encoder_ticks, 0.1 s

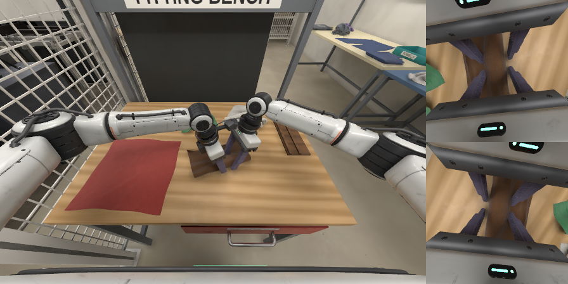R joints 69 28 -77 85 84 -82 -56, 483 -73 878, -9 24 -97, 94 34 0, 68. L joints 78 18 -92 90 77 -70 4, 468 -28 877, 8 -24 -97, -94 -34 0, 68. Torso joints 401. Base. Head 0 49. Camera 148 0 1367, 66 0 -75, 0 -100 0
2836,2366,1169,3013,3002,1111,1414,68,2932,2247,1000,3078,2928,1256,2090,68,401,0,0,2048,2048,2602

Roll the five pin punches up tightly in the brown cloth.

2836,2366,1169,3013,3002,1111,1414,64,2931,2247,1000,3077,2928,1257,2090,64,401,0,0,2048,2048,2601
